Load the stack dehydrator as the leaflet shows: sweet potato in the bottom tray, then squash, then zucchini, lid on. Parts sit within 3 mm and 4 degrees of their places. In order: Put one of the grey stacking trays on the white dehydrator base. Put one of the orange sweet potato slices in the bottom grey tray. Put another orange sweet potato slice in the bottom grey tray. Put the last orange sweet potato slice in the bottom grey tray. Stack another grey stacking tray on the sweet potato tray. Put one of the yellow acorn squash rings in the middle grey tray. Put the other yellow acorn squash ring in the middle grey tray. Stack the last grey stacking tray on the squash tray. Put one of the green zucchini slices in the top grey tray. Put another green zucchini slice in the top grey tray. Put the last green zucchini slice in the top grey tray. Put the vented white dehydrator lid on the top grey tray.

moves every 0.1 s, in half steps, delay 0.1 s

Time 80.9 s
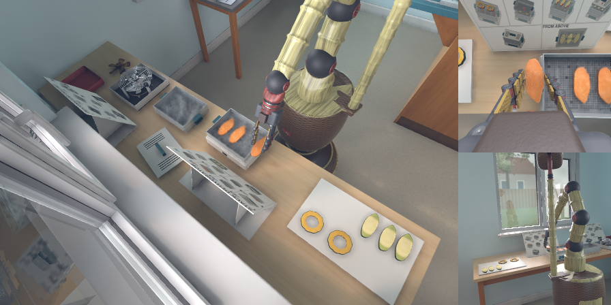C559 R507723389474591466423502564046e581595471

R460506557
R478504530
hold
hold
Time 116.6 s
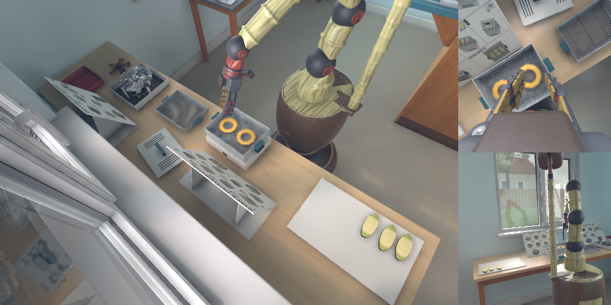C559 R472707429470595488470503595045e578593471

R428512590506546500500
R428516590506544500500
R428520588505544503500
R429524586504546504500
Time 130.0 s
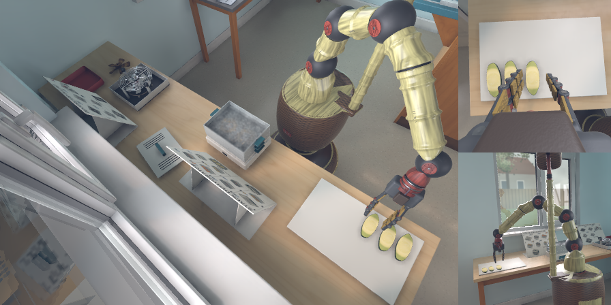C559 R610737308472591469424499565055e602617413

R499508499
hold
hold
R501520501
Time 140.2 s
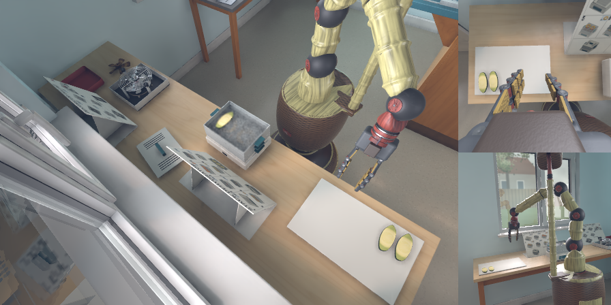C559 R579694331472591468423499564051e586596447

R596548421
R593554424
R588566428497498497500
R584574432
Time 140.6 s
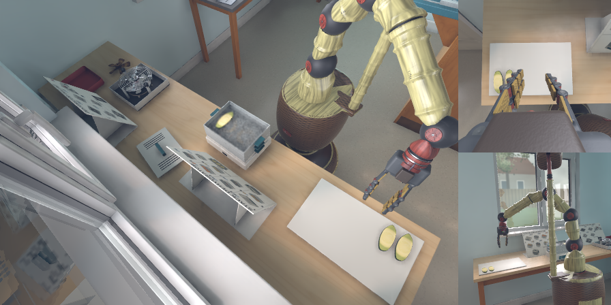C559 R601705312472591468422498563051e595603428

R576588438499496499500
R567596446499496499500
R551606461
R536604474
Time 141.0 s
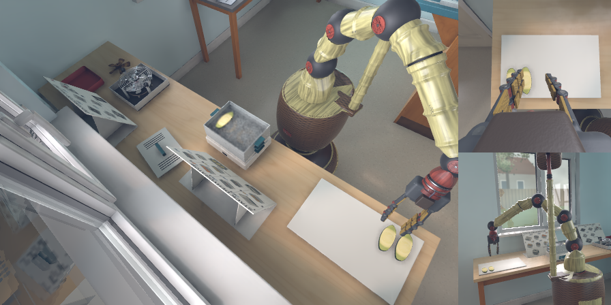C559 R616722298473591468421498562051e604615411

R519586488
R509560495
R503530500
hold
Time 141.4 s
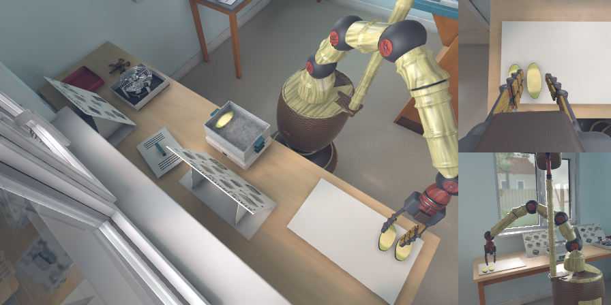C559 R621740294473591467421499562051e609624402

hold
hold
R500518506
R501538507
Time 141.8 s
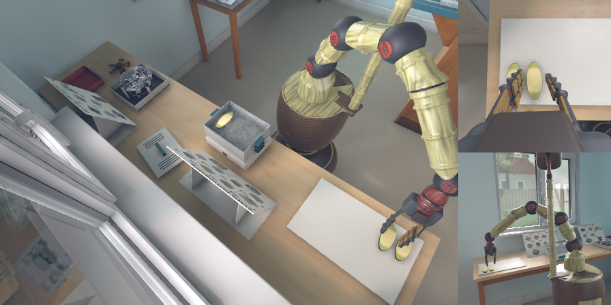C559 R621741294474591467421500561051e609625402

R501546507
R500530503
R500516503
hold
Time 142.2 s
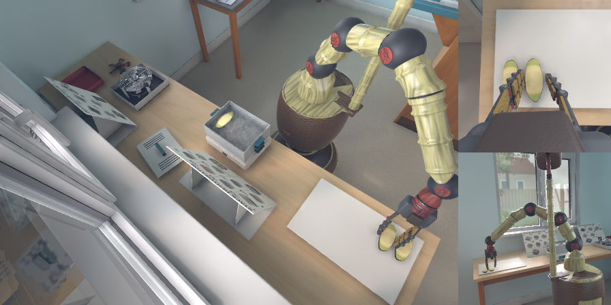C559 R622749295474591467421499561051e610628400

hold
R500498503500498500490
hold
R501498504500500500500
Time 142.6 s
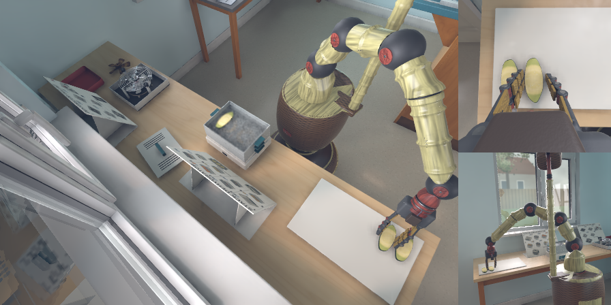C559 R622750295474591467421500561051e610628400

hold
hold
hold
hold
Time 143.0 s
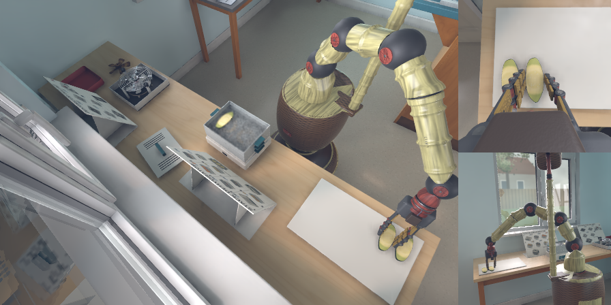C559 R622750295474591466421500561044e610628400

hold
R497474503
R493446507
R478414520
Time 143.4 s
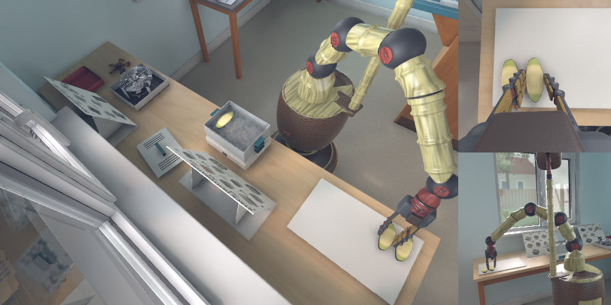C559 R621748295474591467421500561043e609628400

R458404540
R437408558500502500500
R423422570
R412440578
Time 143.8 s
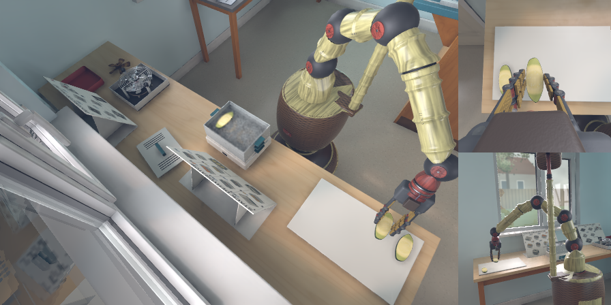C559 R612730303474591466421501561043e603616411

R409448581501502501500
R406456583501504501500
R404460585
R404466588
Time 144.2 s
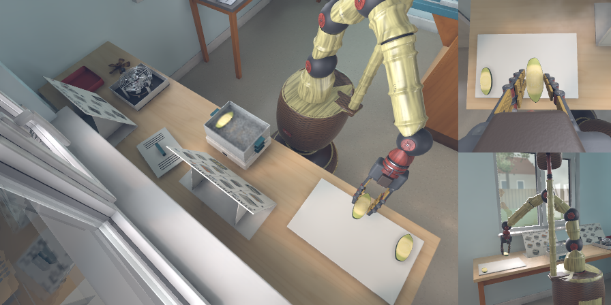C559 R593721319474590466422501562043e593605428

R404470588503502500500
R404472588503504500500
R401474587
R401476587
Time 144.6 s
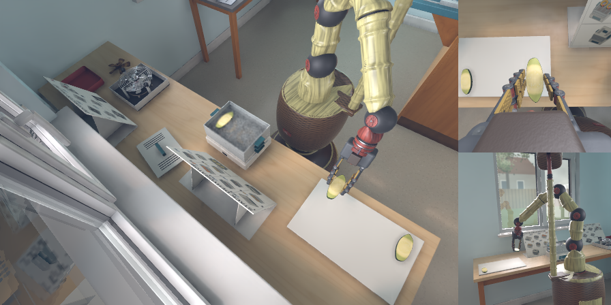C559 R573715337474591467422501563043e585598446

R401478587501502501500
R401480587
R401482587501504501500
R400484589
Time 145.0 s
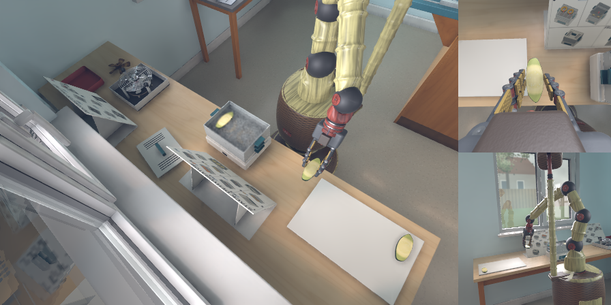C559 R553712354474591467423501564043e582595463

R400484589
R401486590
R401486590501504501500
R400488589
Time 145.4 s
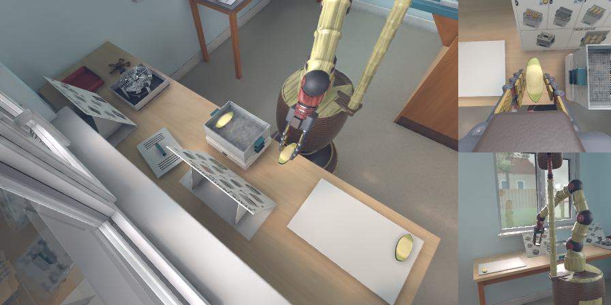C559 R533709371474591467423501564043e584594476

R400490589
R400492589
R400492589500504503500
R398496590
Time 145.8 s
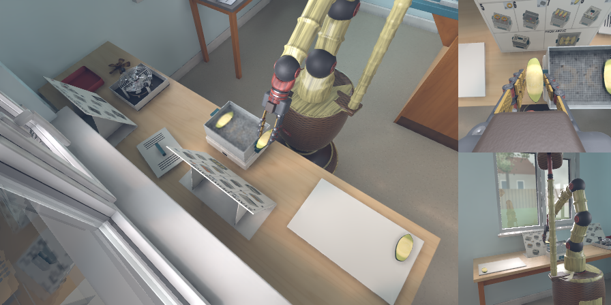C559 R515708387474591467424501565043e588593480

R398498590503504503500
R403502586
R412504578
R432506562
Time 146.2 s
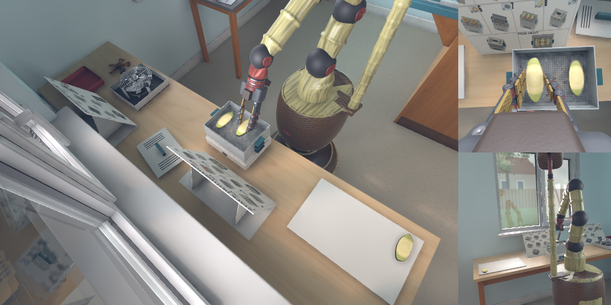C559 R493708406473591468425501566043e588593476

R453508544
R476506524501502501500
hold
hold
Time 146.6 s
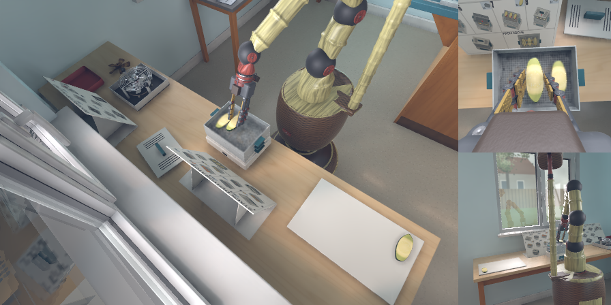C559 R485710413473591468425501566043e584594473

hold
R501516501500502503500
R500536500
R501544501
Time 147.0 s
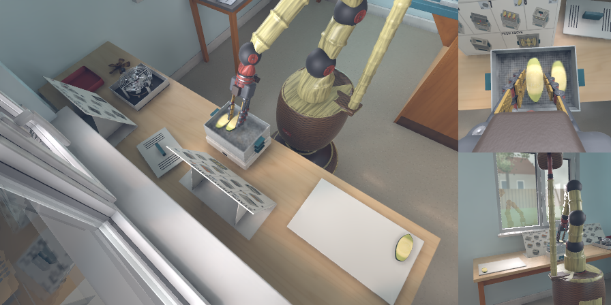C559 R485712413471590468426500567043e584594473

R501538501501500501500
R503528503
R503520503
R500510503
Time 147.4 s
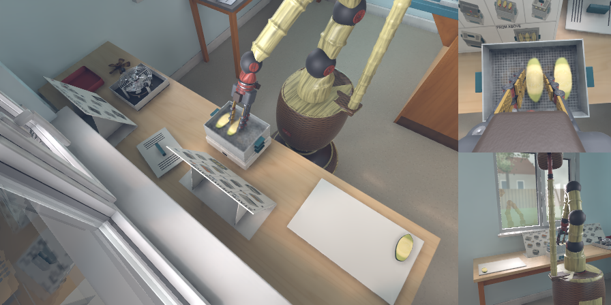C559 R485720413471590469426499567043e580595471

R500502503
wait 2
R501498501
R501496501
hold
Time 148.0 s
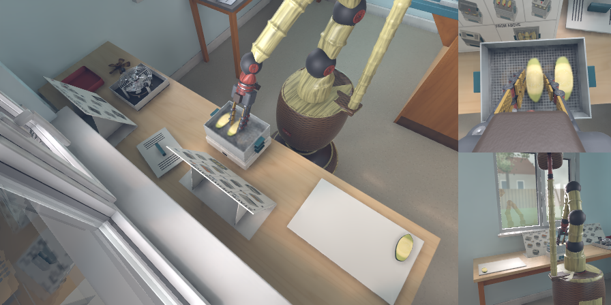C559 R485721413471590469426499567043e579595471

R501496501500500500509
hold
hold
hold
hold
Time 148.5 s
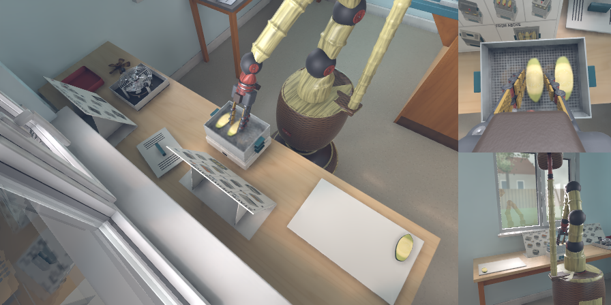C559 R485721413471591469426499567048e579595471

hold
R500498503
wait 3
R501470501
R501440499499500499503
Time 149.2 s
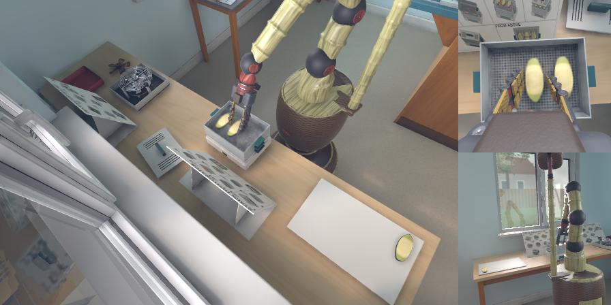C559 R485721413471590469426499567052e579595471

R505408488
R519402473
R547426445500498500500
R579464423500496500500
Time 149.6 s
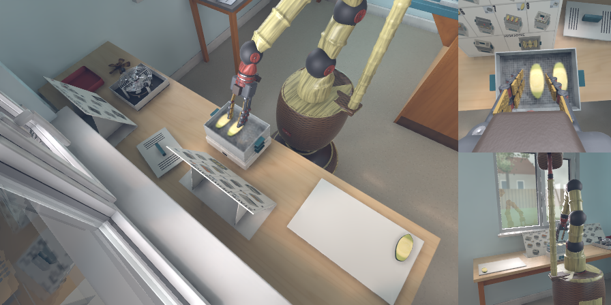C559 R486706410471590469426500567054e586593475

R598498411
R602510410500496500500
R603520412499496499500
R604524416
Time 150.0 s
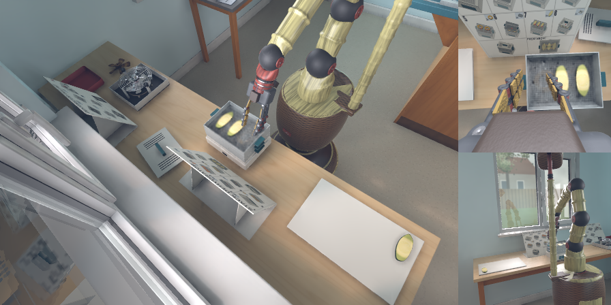C559 R503702393471590469425498566055e590593480

R604526416497496497500
R604526416497494497500
R606530417
R606532417
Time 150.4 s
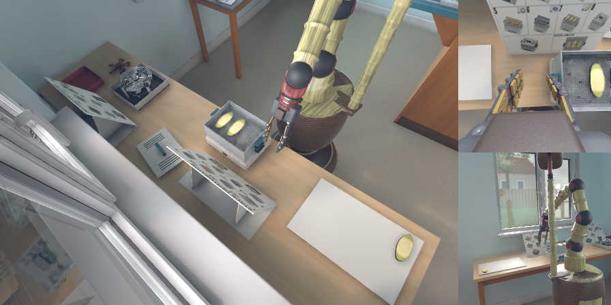C559 R524708376471590469424498565055e585593478

R606530417499496499500
R606530417
R604530419497496497500
R604532419
